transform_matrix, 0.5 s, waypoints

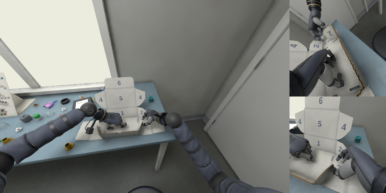R 488 -40 42, 2 58 -81, 100 0 3, 14, tips 15 27 123, 16 67 124, 6 45 63, -10 42 56, -22 42 51. L 485 130 -1, 9 2 -100, -4 100 1, 28, tips 16 -17 107, 16 -77 107, 6 -43 74, -10 -40 66, -22 -39 60. Base. Camera 130 -10 551, 76 -8 -65, -10 -99 0
right matrix: -0.017 1.000 0.023 0.488 0.815 0.000 0.579 -0.040 0.579 0.028 -0.815 0.042; gripper: 0.014; thumb: 0.015 0.027 0.123; index: 0.016 0.067 0.124; middle: 0.006 0.045 0.063; ring: -0.010 0.042 0.056; little: -0.022 0.042 0.051
left matrix: -0.995 -0.043 0.089 0.485 -0.042 0.999 0.015 0.130 -0.089 0.011 -0.996 -0.001; gripper: 0.028; thumb: 0.016 -0.017 0.107; index: 0.016 -0.077 0.107; middle: 0.006 -0.043 0.074; ring: -0.010 -0.040 0.066; little: -0.022 -0.039 0.060
base: 0.000 0.000 0.000

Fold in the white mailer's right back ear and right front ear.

right matrix: -0.020 0.999 0.033 0.490 0.878 0.002 0.478 -0.020 0.478 0.038 -0.878 0.042; gripper: 0.018; thumb: 0.016 0.024 0.123; index: 0.016 0.070 0.124; ring: -0.010 0.043 0.056; little: -0.021 0.041 0.051
left matrix: -0.996 -0.045 0.070 0.483 -0.043 0.999 0.029 0.133 -0.071 0.026 -0.997 -0.021; gripper: 0.043; thumb: 0.019 -0.009 0.107; index: 0.013 -0.092 0.111; middle: 0.005 -0.043 0.074; little: -0.021 -0.039 0.060
